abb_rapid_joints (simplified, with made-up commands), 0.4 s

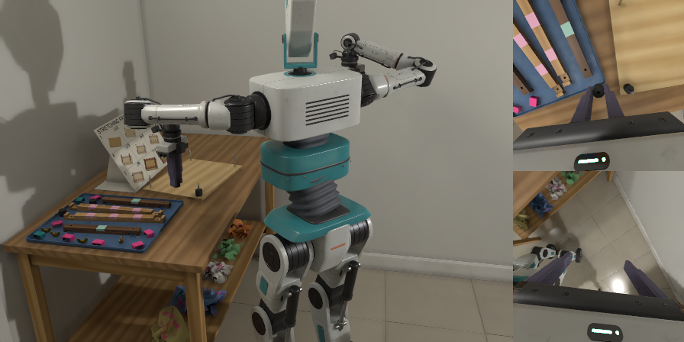R joints 51 93 -29 120 -77 108 -150, 310 -429 1076, 0 0 -100, 0 -100 0, 128. L joints 90 50 -107 95 88 -73 77, 480 274 865, 0 0 -100, 52 -86 0, 26. Torso joints 392. Base. Camera -1196 971 1623, 78 -50 -38, -54 -84 -3
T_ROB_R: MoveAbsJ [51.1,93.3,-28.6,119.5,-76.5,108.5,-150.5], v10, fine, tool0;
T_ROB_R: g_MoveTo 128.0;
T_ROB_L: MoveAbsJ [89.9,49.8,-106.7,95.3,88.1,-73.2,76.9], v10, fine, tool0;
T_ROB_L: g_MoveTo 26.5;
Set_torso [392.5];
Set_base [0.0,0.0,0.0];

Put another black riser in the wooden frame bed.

T_ROB_L: MoveAbsJ [91.9,46.0,-104.5,92.5,90.6,-76.8,67.9], v100, fine, tool0;
T_ROB_L: g_MoveTo 0.4;
